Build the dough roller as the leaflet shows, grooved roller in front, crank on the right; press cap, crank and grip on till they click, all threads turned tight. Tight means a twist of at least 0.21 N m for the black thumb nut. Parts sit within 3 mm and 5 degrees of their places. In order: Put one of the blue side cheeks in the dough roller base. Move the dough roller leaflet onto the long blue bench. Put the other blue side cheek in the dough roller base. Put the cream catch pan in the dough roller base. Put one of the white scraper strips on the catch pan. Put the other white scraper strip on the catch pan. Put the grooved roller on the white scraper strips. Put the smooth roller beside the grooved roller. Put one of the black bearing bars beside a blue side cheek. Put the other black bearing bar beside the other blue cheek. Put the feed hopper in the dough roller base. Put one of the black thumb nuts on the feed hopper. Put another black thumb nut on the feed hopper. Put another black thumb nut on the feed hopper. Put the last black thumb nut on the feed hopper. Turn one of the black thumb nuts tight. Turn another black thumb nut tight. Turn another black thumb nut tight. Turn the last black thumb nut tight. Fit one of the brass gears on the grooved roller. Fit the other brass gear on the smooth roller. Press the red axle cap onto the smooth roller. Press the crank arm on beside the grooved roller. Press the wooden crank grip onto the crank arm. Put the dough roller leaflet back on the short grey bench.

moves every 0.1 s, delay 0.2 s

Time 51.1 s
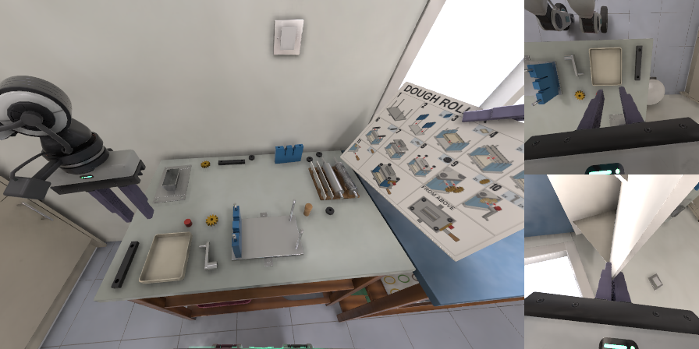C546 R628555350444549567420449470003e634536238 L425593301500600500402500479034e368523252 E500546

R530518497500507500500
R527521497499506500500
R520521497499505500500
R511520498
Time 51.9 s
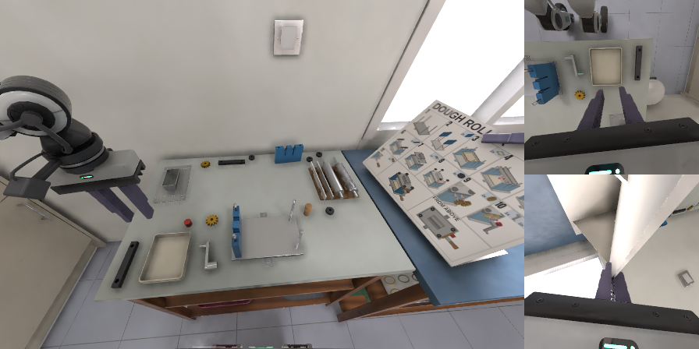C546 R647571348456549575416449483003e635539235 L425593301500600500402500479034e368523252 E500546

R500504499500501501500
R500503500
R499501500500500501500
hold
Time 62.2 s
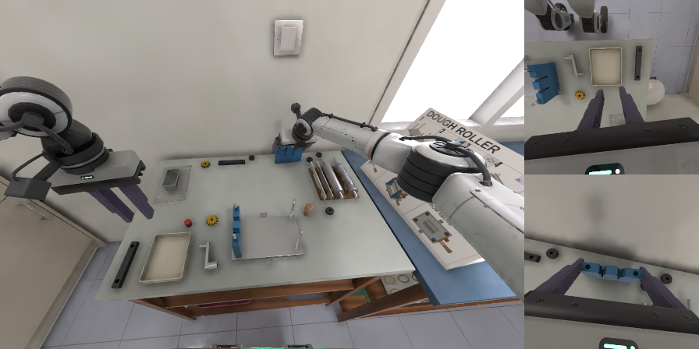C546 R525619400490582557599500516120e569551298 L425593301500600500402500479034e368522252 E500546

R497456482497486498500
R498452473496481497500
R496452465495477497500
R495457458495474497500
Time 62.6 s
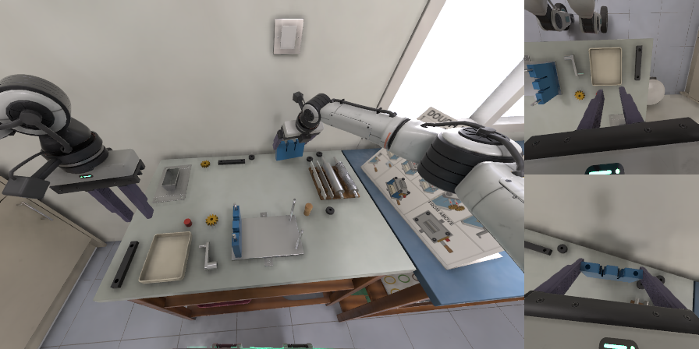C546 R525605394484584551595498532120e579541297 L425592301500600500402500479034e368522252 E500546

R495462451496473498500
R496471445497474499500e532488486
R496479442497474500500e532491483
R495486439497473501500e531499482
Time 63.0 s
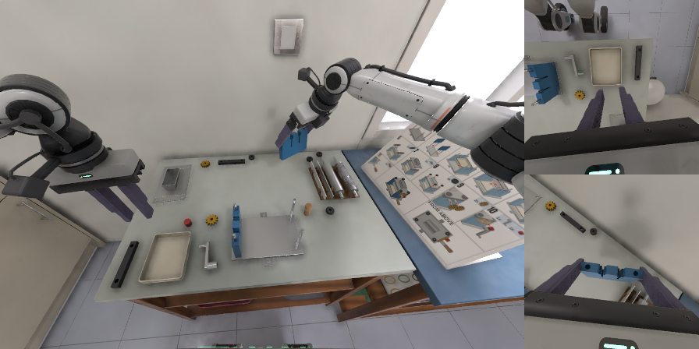C546 R523588375471588537576498566120e593534291 L425592301500600500402500479034e368522252 E500546

R495490438498473502500e529503481 Le500499501
R495495436499473503500e528506480
R495496436500473504500e526509480
R496494437501474505500e524506479
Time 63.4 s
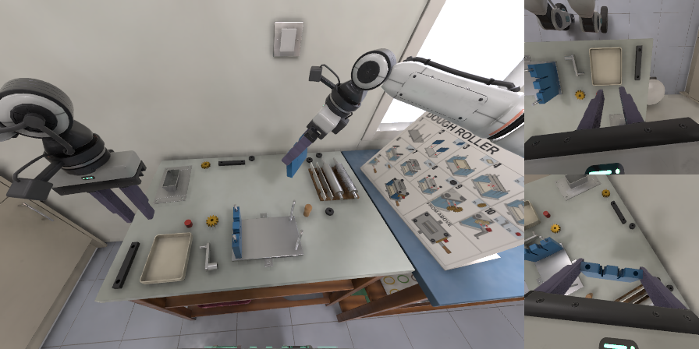C546 R522584348458588520544501590120e606536283 L425593301500600500402500479034e368523252 E500546

R496495437501475505500e521508479
R496498444501477505500e518508481
R497503454501481505500e514507484
R498506470500489504500e510506488
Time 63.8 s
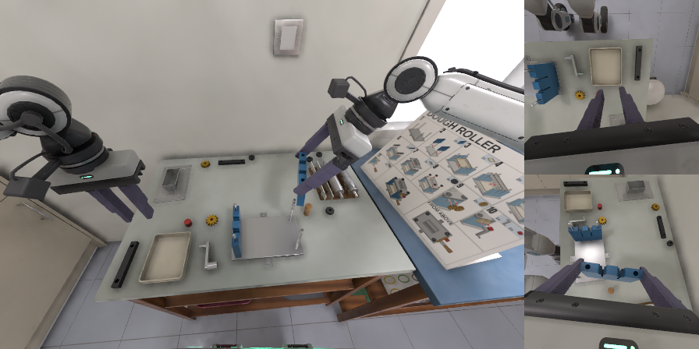C546 R520582320447585503506500600120e616539274 L425593301500600500402500479034e368523252 E500546

R499507485500495502500
R500504494
hold
hold
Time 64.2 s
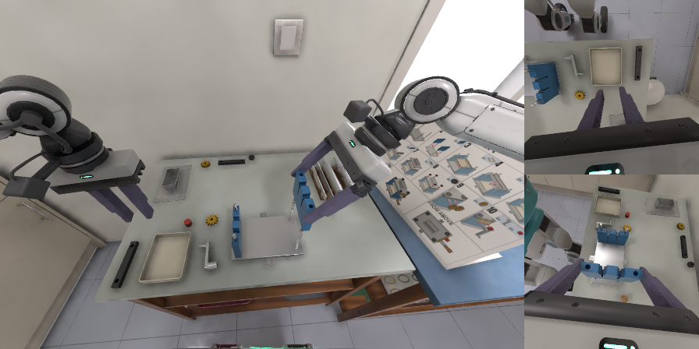C546 R519585309444582495491500600120e619541270 L425593301500600500402500479034e368522252 E500546

R499501500
R499504501499500501500
R499506500
R499507500
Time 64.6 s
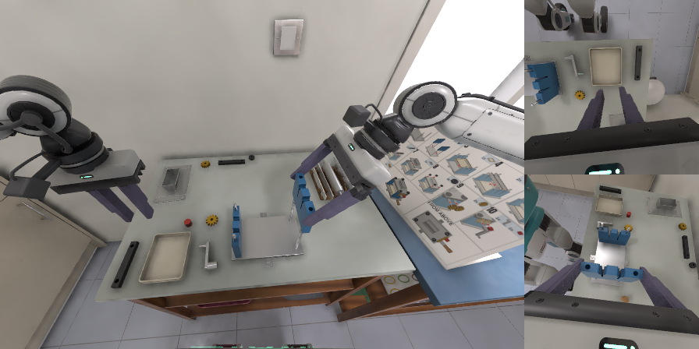C546 R519586309443582495491500600120e619541270 L425593301500600500402500479034e368522252 E500546

R500505500
R500503500
R501501500
hold
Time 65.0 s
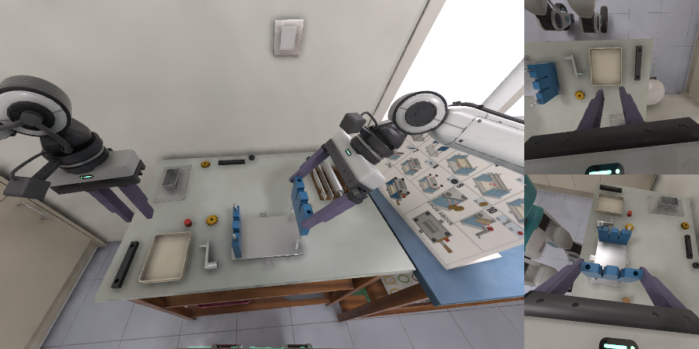C546 R519589309443582495491500600120e619543270 L425593301500600500402500479034e368522252 E500546

hold
R500502500
R500504500
R500505500
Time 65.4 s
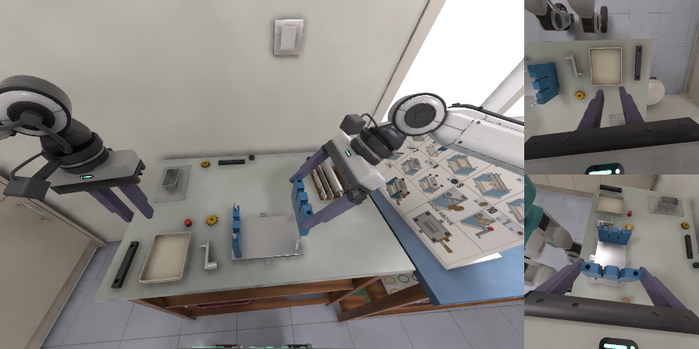C546 R519589309443582495491500600120e619543270 L425593301500600500402500479034e368522252 E500546

R501505500
hold
hold
hold
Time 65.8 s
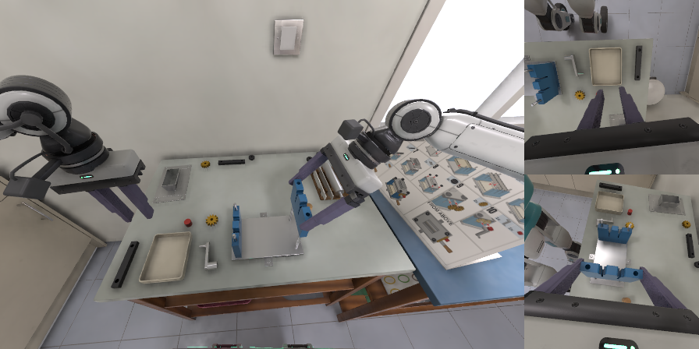C546 R519591309443582495491500600120e619544270 L425593301500600500402500479034e368522252 E500546

R500500500
hold
R500499499
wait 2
R501500499
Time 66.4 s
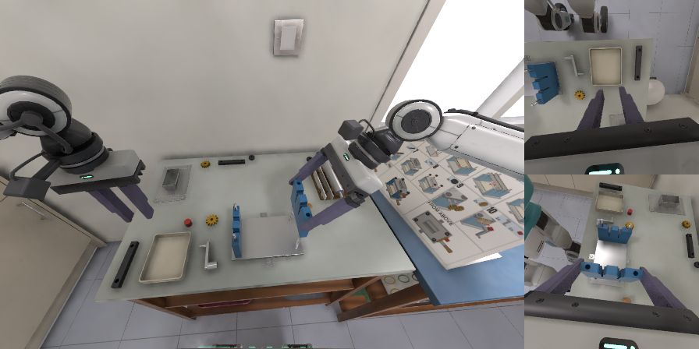C546 R519591309443582495491500600120e619544270 L425593301500600500402500479034e368522252 E500546

R501500498
hold
R500501499
hold
R500501500
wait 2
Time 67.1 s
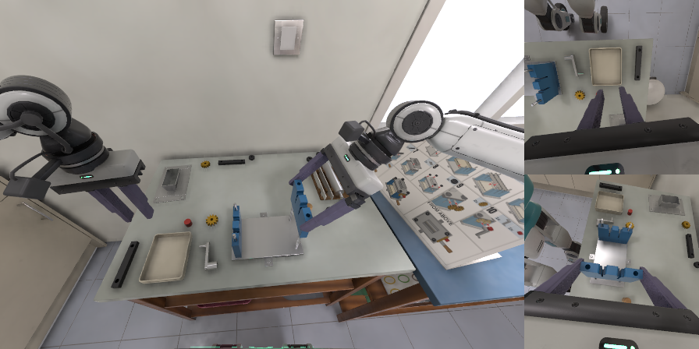C546 R519591309443582495491499600120e619544270 L425593301500600500402500479034e368522252 E500546

R500505500
R500510500
R500520500
R500531501
R499535501
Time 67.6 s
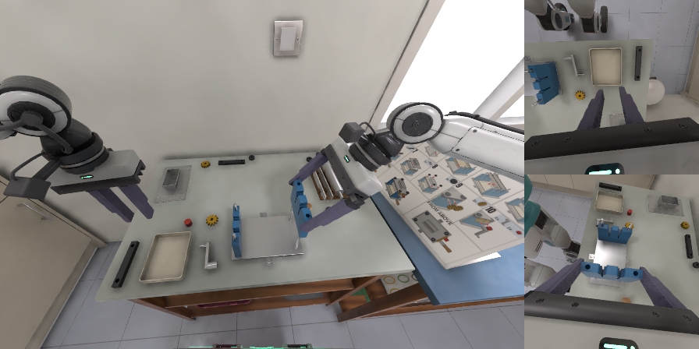C545 R519594310443582497492498600120e620545270 L425593301500600500402500479034e368523252 E500546

R500529500
R500527499e500507498
R500525500
R501521500
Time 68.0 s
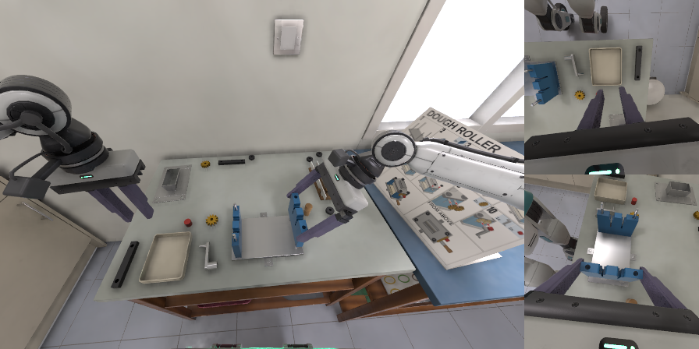C546 R519609309443582495491500600120e619550269 L425593301500600500402500479034e368522252 E500546

R501515500
R501508500
R501504500500500500500
hold
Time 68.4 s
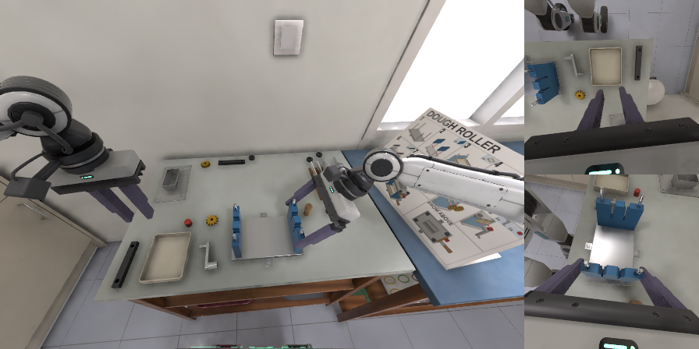C546 R519616309443582495491500600120e618553269 L425593301500600500402500479034e368522252 E500546

hold
R500500500500500500510
hold
hold
hold
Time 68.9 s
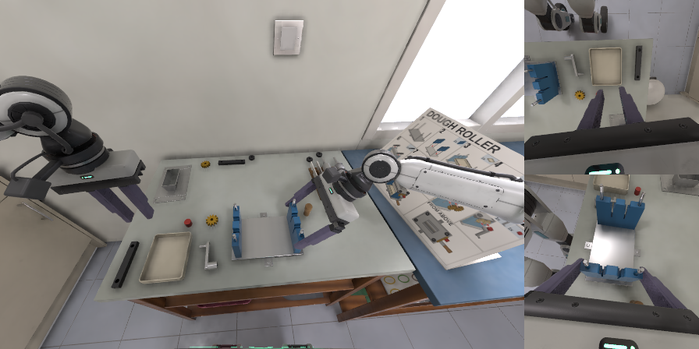C546 R519617309443582494491501600123e618553269 L425593301500600500402500479034e368523252 E500546

R501499500
R504494500
R508489501
R512483501
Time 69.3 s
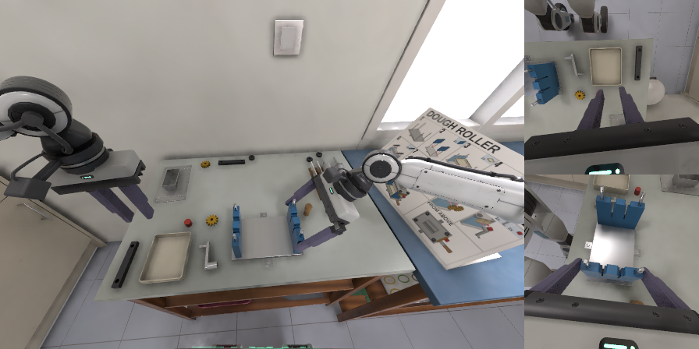C546 R520616309443582495491500600128e618553268 L425593301500600500402500479034e368523252 E500546

R515479501
R514481501
R509486501
R504493500
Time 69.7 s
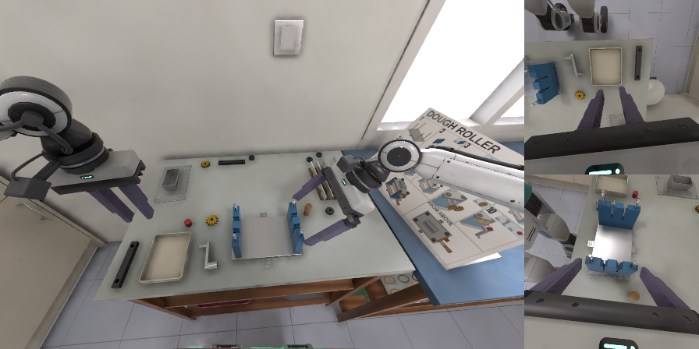C546 R526608310443582495491500600128e622549265 L425593301500600500402500479034e368523252 E500546

R501498500
hold
hold
R506497500500500498500 L501507497500501500500
R514493498501500496460 L503515493500502500540
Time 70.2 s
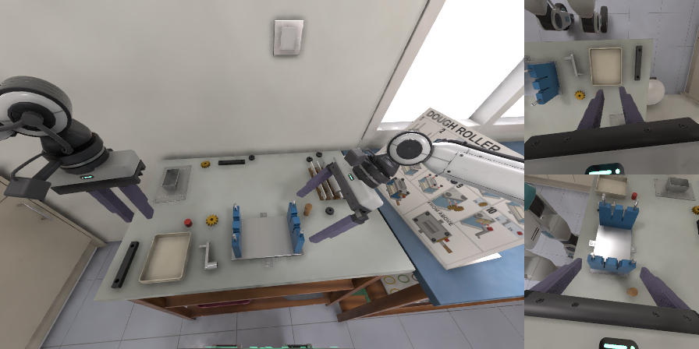C546 R527606310443582495491500600128e622549264 L425593301500600500402500479034e368523252 E500546

R528489496501500490460 L506529488500504500540
R543486493501500483460e508480491 L509541483500505500540
R554484491502500477500 L509547482500506500540
R560484488502500474460 L508545484500505500540
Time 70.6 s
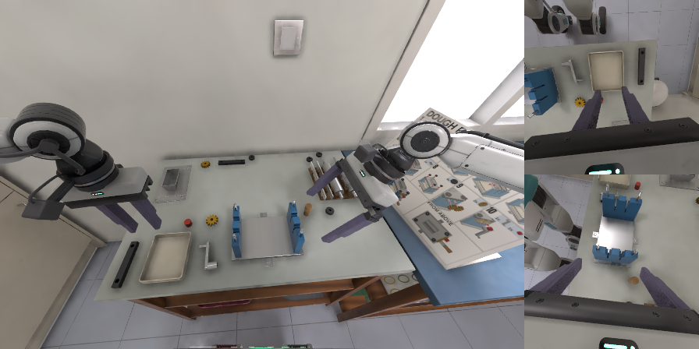C546 R539601308456590496491500600120e625543261 L427605296500600500401500485066e367526252 E500546

R558485489502500475462 L505534490500503499540
R552487490501500477500 L502520496501502499540
R538490493500500483500 L500509499501501500522
R522494496500500490500 L500502499500500500500
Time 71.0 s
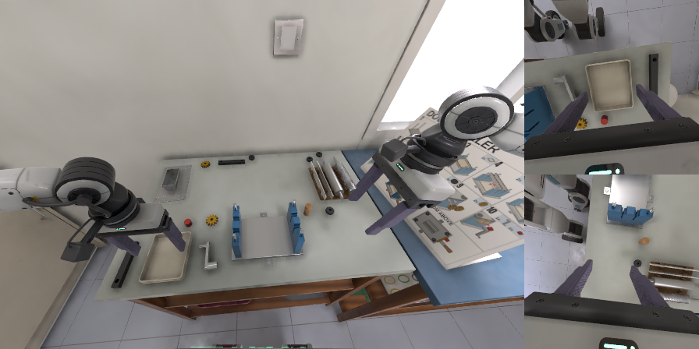C546 R564594304491600500491499600061e628537257 L430621291500600500400500490124e368531254 E500546

R510498498500499495500 L500500500
hold
R500500500
hold
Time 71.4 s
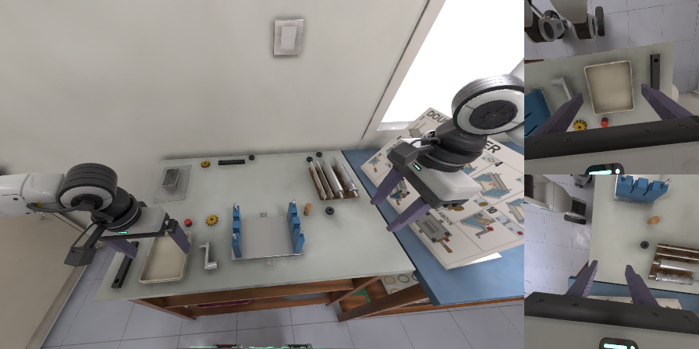C546 R570593302500600500491500600061e628536256 L430621291500600500400500491128e368532254 E500546

L500501500
L501507500
L501514501
L501520501500501500500e505503509
L501524500e505503510
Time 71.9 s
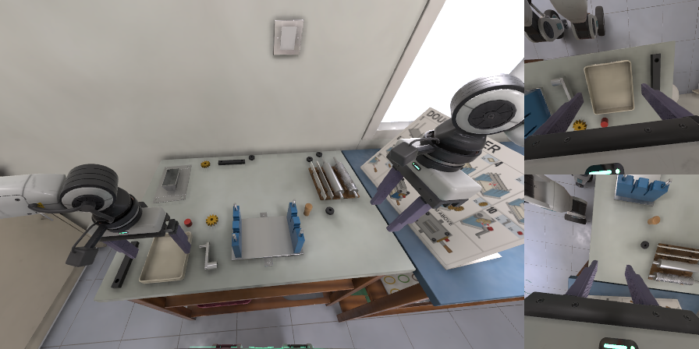C546 R570593303500600500491500600061e628536256 L430623291500600500400500490128e368533256 E500546

L501520500e504506507
Re500499499 L500512500e501504503
L500504501
L500501500
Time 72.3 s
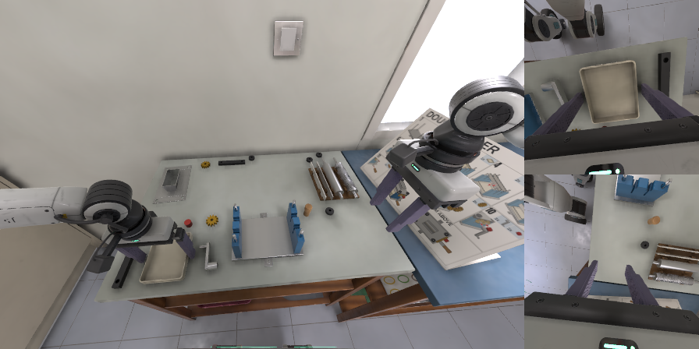C546 R570593302500600500491500600061e628535256 L430632291500600500400500491128e370534259 E500546

hold
hold
L500500500500500500476
hold
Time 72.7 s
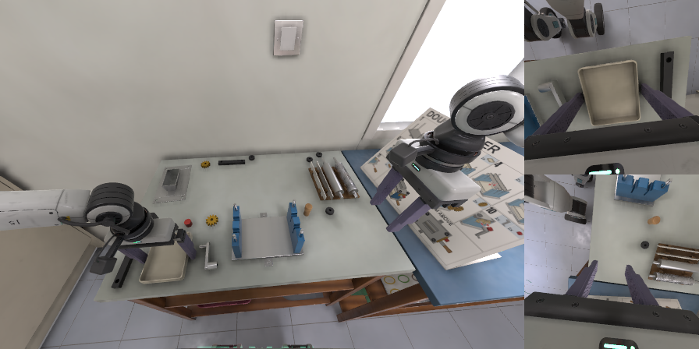C546 R570593302500600500491500600061e628536256 L430633291500600500400500491128e370535259 E500546

hold
hold
hold
hold
hold
